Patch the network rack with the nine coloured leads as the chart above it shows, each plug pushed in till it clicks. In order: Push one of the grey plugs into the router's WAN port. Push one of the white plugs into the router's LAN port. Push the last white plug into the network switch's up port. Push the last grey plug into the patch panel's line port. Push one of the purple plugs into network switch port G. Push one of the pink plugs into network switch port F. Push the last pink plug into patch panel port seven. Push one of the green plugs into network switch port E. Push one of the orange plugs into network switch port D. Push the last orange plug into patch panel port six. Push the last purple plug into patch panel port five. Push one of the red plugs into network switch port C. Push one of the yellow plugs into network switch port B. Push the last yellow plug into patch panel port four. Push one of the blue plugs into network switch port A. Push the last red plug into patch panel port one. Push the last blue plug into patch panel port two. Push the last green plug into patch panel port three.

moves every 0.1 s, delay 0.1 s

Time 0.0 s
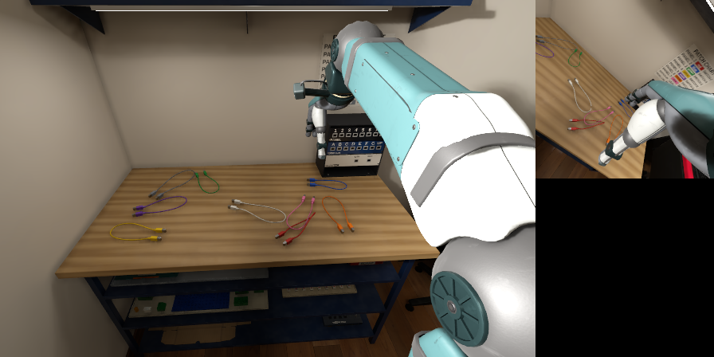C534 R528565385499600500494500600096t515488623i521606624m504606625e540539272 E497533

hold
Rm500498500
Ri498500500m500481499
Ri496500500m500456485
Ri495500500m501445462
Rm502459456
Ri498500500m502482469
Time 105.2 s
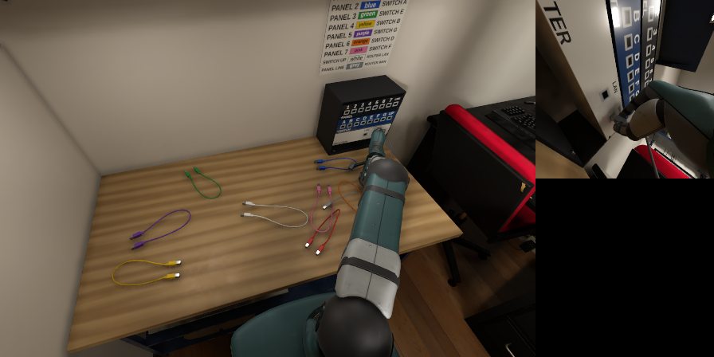C549 R617669458551532580498408538001t515536624i516558625m507545563e569614348 E485549

R500507502498500501500t504532485i507466482
R499508503497500501500
R499509505m500500499
R498509506497500501500
R498510507
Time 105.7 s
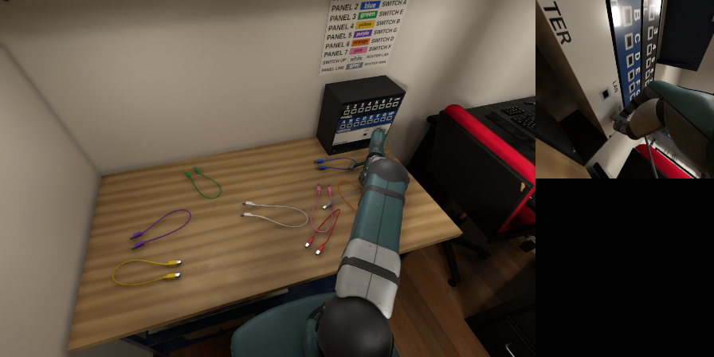C549 R617669458551533580498408539000t516537624i516559626m507545563e569614348 E485549

R498510507497499501500
R498511507
R498511508497499501500
R498512509
R497512508496499501500
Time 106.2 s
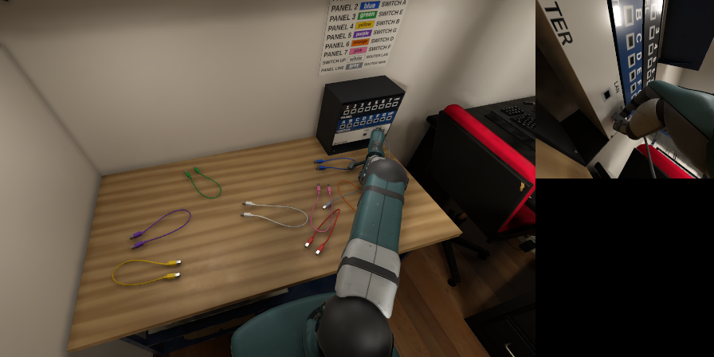C549 R617669459550534580499408540000t516537624i516559626m507545563e569614349 E485549

R497511508
R499508505499500500500
R500505502500500499500
R500505501
R499505502499500500500
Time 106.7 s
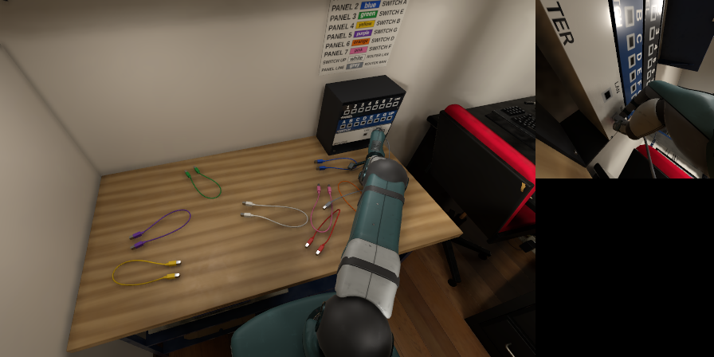C549 R617669458551533580498408539000t516537624i516558625m507545563e568614348 E485549

hold
hold
R499502502t501517494i503482493
R499500501t499500500i500499500
Rt500498500i500502500
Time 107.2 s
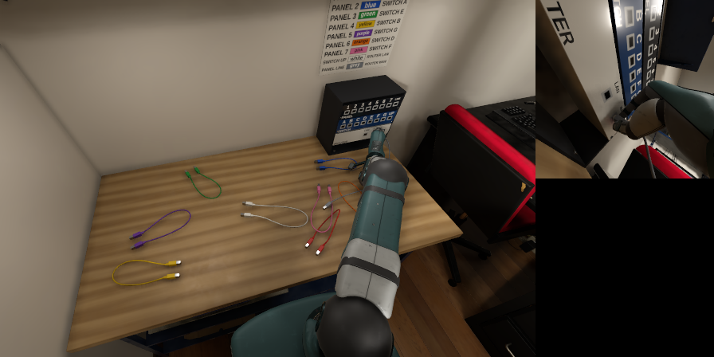C549 R617669458551533580498408539001t516536624i516558626m507545563e568614347 E485549

R500501500499500501500t500497500i499504500
R501500499500499506500t500491499i499510499m500500502
R502499498501498511500t500491499i500510499m500497504
R503499497502497517500t499494500i500506500m500499507
R504499497503496523500i500501500m500500506
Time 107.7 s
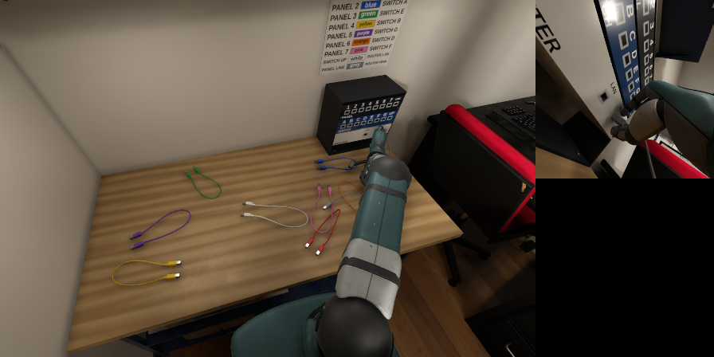C549 R617669457544538581508408538014t516526624i515569625m507543566e569611347 E485549

R504499497503496525500m500500506
R504499497503497525500i500498500m499500505
R504499497504498525500m499500502
R504499497504498525500m500501502
R504500498504499525500
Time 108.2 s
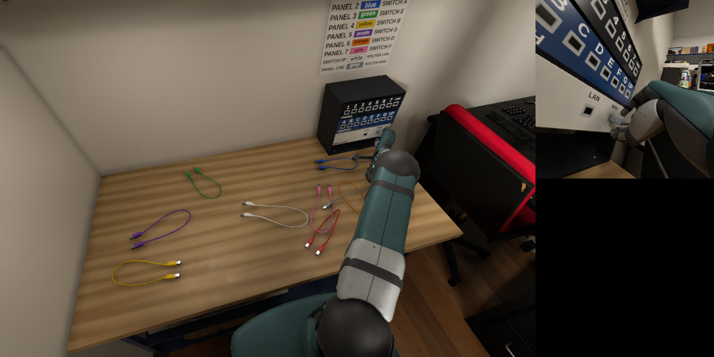C549 R618669456519547586548419534015t515525624i515568625m506543573e570605345 E485549

R503500499504499525500
R503500499504500525500
R503501499504500525500
R502501500504501524500
R502501500504501524500
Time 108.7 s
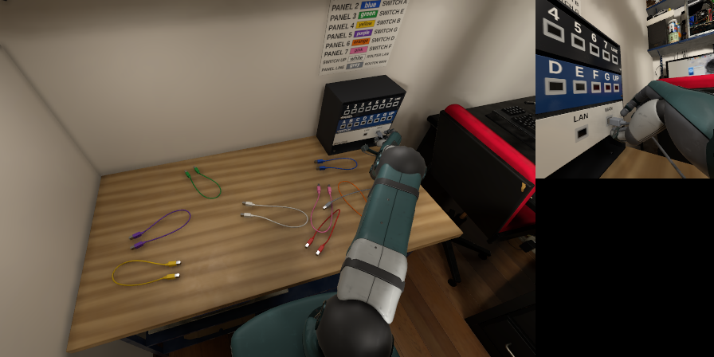C549 R618669456496543590580448529015t515525624i515568625m507544574e571601344 E485549

R502501500504502525500
R501501501504503525500
R501502501504503522500m499500501
R501502501504503519500
R501501501503503516500
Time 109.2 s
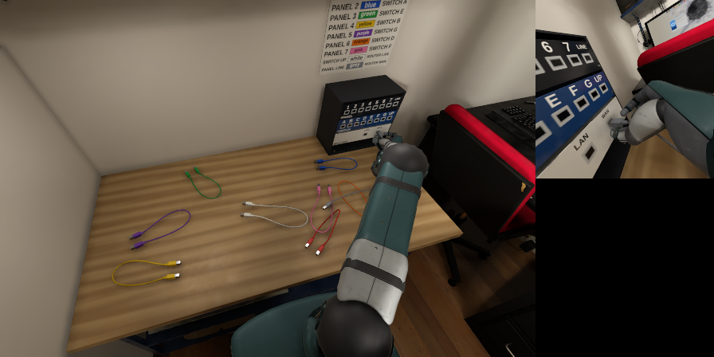C549 R618669456483531594597486522015t515525624i515568625m506544574e571599344 E485549

R500500501502502511500
R500500500501501506500
hold
hold
hold
hold
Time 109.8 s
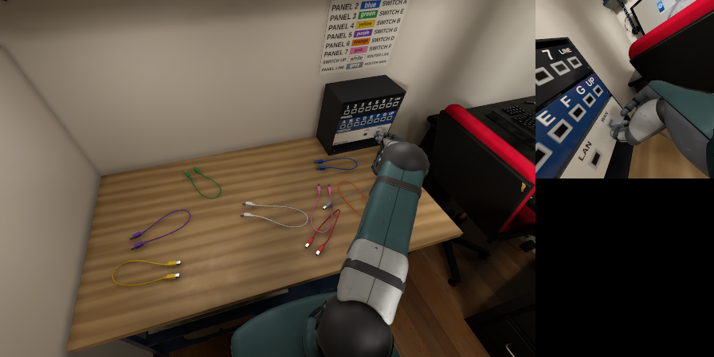C549 R618669456482526595598500519015t515525624i515568625m506544574e571598344 E485549

Rm500499501
hold
Rm501500501
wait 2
R499502501t500503500i500497500
R499503501t500505500i500496500m499500500
R499502501i500496500
Rt500504500i500496500
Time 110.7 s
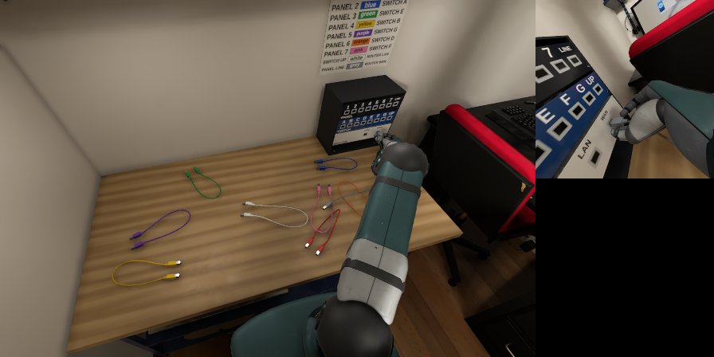C549 R618670456481526595598500519010t515529624i515565625m506543574e571598344 E485549

Rt500504500i500496500
Rt500504500i500495500
Rt500504500i501495500
Rt500499500i501495500
Rt500503499i500497499
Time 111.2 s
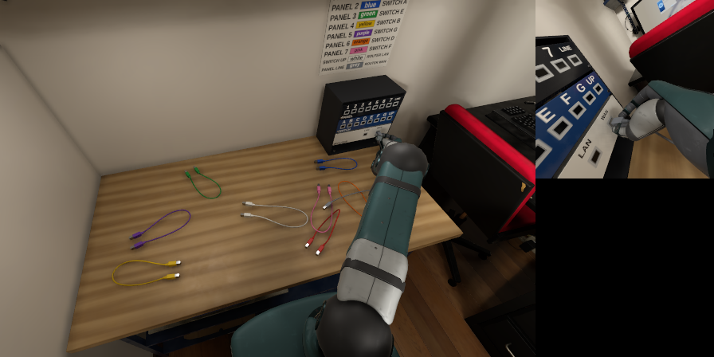C549 R618670457481526595598500519003t515533625i516559626m506543574e571598344 E485549

Rt500510497i501491497m500500498
Rt501516495i502485494m500500497
Rt502517495i503484494
Rm500500497
Rm500500497
Rm500500497
Rm500500497
hold
Rt502522492i503479491m500500497
R501499501t504532485i506470484m500500497
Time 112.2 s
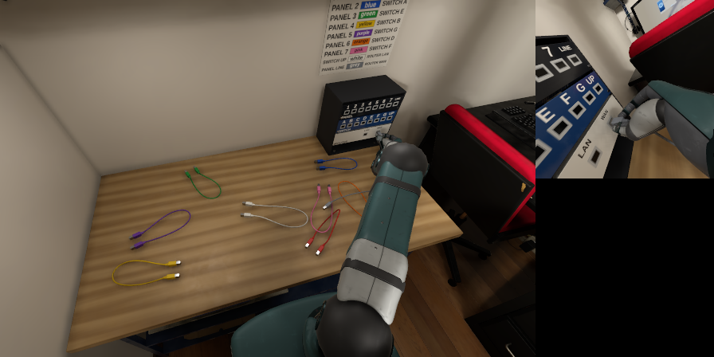C549 R618670457481526595598500519002t516534624i516558625m506544569e571598344 E485549

Rt504534484i504468482
Rm500500497
R501499502t504534484
Ri506468483m500500497
R500500503
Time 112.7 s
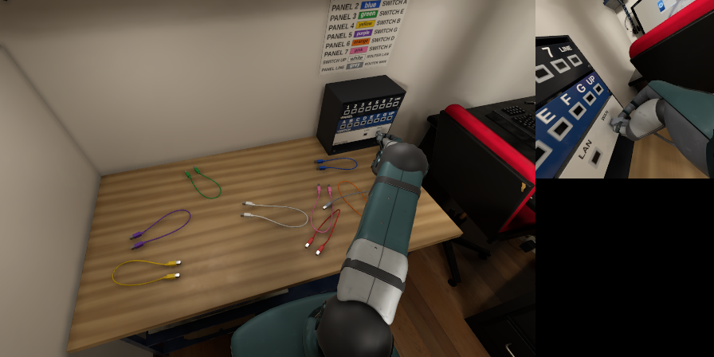C549 R618669457481526595598500519001t515535624i516557625m506545564e571598344 E485549

R500500505
R499500507500499499500
R499500508
R498500509
R498501510
R498501511500499500500
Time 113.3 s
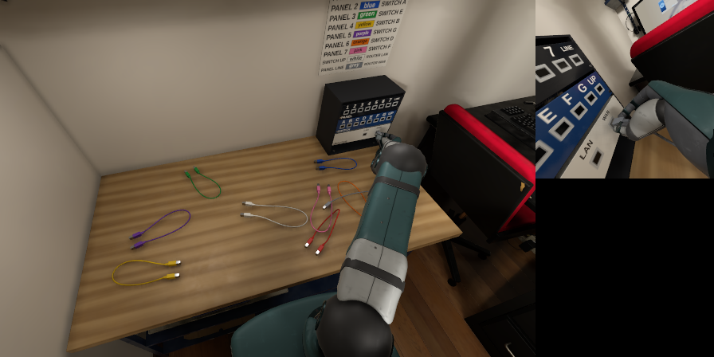C549 R618669458481526595598499520001t514535624i516557625m506545563e571599345 E485549

R497501509
R497501507
R498501503
R500501501500500500500
R500502501t506534484i507466482
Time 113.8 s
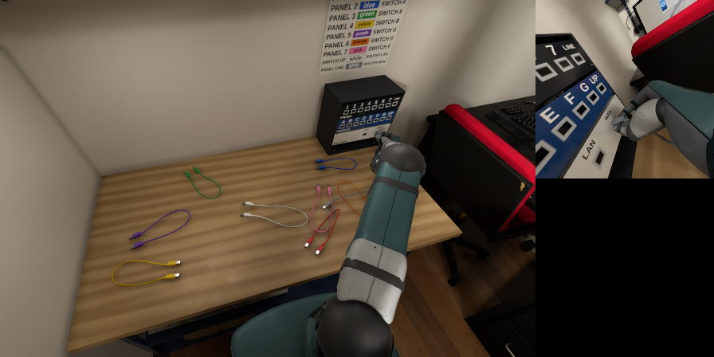C549 R617669459481526595598499520000t513536624i516558626m506545563e570599345 E485549

R500501501
R499501502500500500500
hold
R500500500
hold
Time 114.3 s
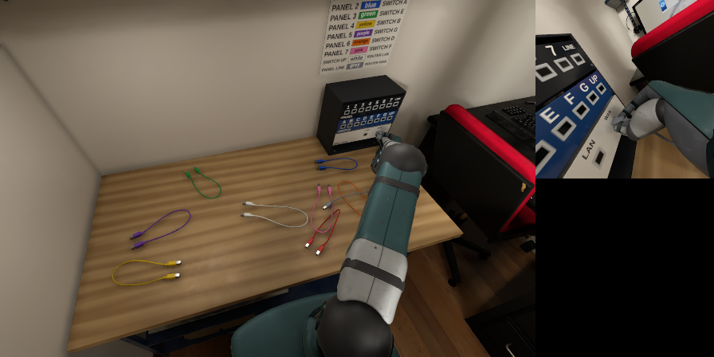C549 R618669458481526595598500520000t514536624i516558626m506545563e571599344 E485549

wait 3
Rt504524490i505475488m500500502
Rt502506497i501494496m500500504
Rt502492500i500508499m500498508
Rt501491500i499510500m500499509
R500500500t501490501i499510501m500500509
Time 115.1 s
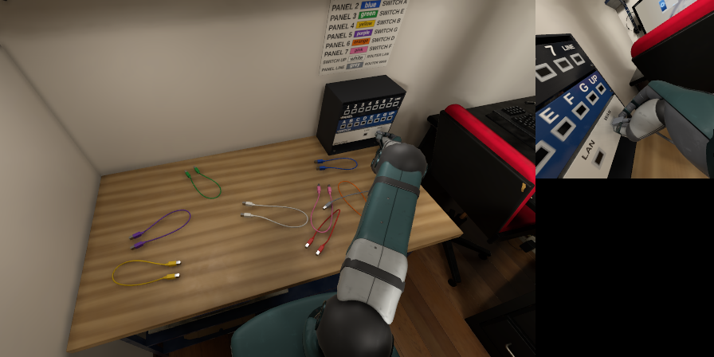C549 R618669458481526595598500520003t514534624i516560625m506544567e571599344 E485549

Rt500495501i499505501m500501507
Rt500499500i500501500m500501506
R499498500i500499500
R496492493499500500500
R493485484498500501500i500499500
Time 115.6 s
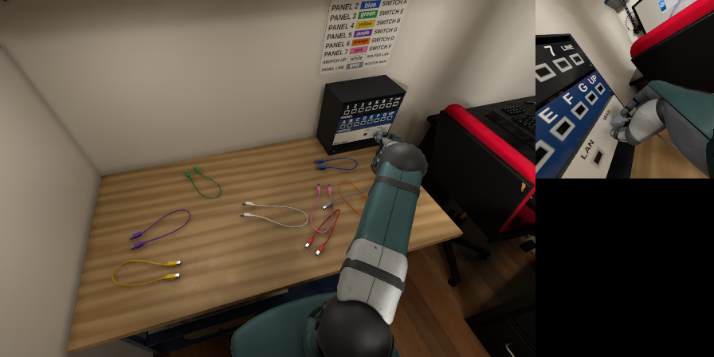C549 R618669458481526595598500520015t515526624i515568626m506544575e571598344 E485549

R485481469494500503500
R477482456490500505500m500500499
R471485451488499506500m500500498
R466490453488498505500
R459495458489496503500m500499498
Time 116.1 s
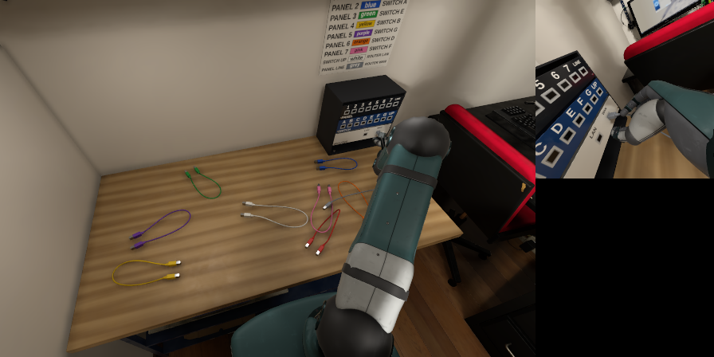C549 R609661439479537590598508519014t515526624i515568626m506544576e566574335 E485549

R454498462490494501500
R450500466492492499500
R448502469493491498500
R447505472494490497500
R445506473495489497500
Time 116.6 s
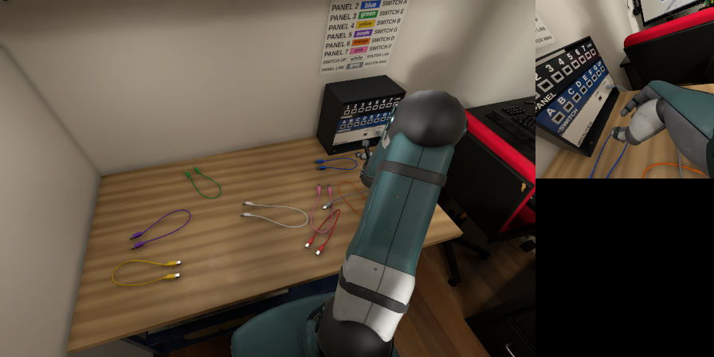C549 R584661418470551580595513528014t515526624i515567626m506543575e556557325 E485549

R444506475496488496500
R444506476496487496500
R443507476496487496500
R442508476497486496500
R443508477497485495500
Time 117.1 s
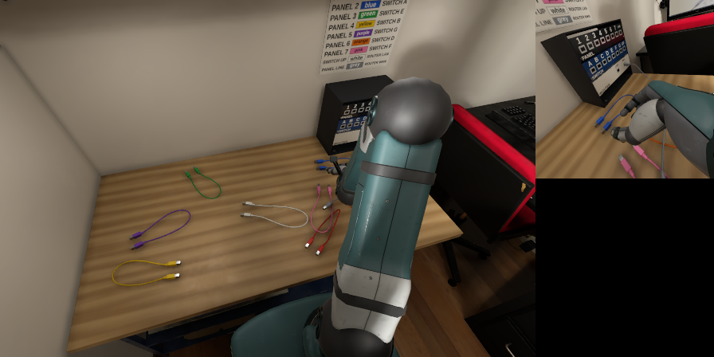C549 R555665403458560568588509547014t515526624i515567626m506543575e546551321 E485549

R443509477497485495500
R443511476498484495500
R443512477498484495500
R444514477498483495500
R445515476498483495500
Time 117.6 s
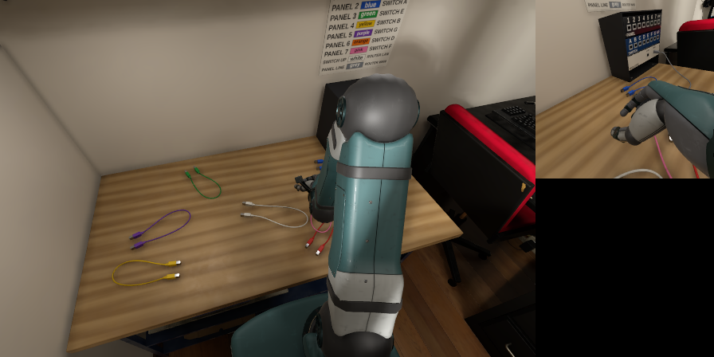C549 R526670390447567552572503569014t515526624i515567626m506543575e534550322 E485549

R449517478499484496500
R455517481499486497500
R464515485499489497500
R474511489500492498500
R485505494500495499500
